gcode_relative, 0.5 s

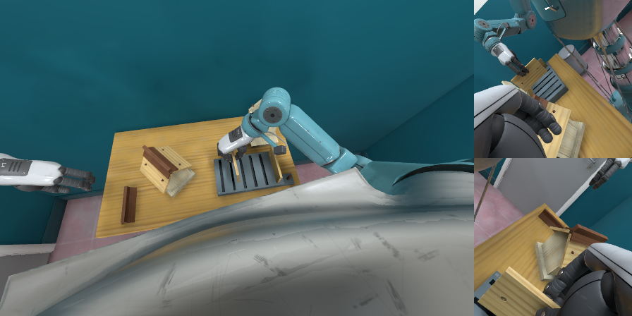R 324 -75 168, 0 -2 -100, 14 99 -2, 3, tips 15 36 124, 21 53 126, 5 55 125. L 327 338 239, 0 0 -100, 10 99 0, 38, tips 15 -20 124, 21 -73 125, 4 -73 125. Base. Camera 95 -18 652, 42 -13 -90, -29 -96 0

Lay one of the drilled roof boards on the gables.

T1 G91 G1 X31.7 Y-98.5 Z21.4 A-22.7 B2.9 C-0.1 S0.0
T1 M100 (thumb) 0.0 -1.0 0.7
T1 M100 (index) 0.2 -0.6 -0.9
T2 G91 G1 X0.0 Y0.0 Z0.0 A0.0 B0.0 C0.0 S38.0
